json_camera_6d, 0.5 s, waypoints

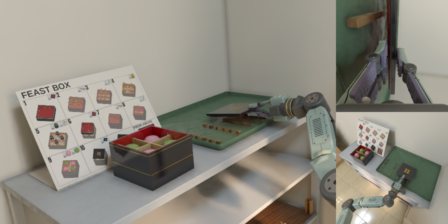R 317 -10 1384, -64 4 76, -22 -96 -14, 13. Base. Camera 458, -10 -96 -28
{"arm": {"position": [0.317, -0.010, 1.384], "rotation": [-0.732, 0.263, -0.629, -0.223, -0.964, -0.144], "gripper": 0.013}, "base": [0.000, 0.000, 0.000]}

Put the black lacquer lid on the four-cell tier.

{"arm": {"position": [0.275, -0.049, 1.317], "rotation": [-0.729, 0.261, -0.633, -0.171, -0.965, -0.201], "gripper": 0.000}, "base": [0.000, 0.000, 0.000]}
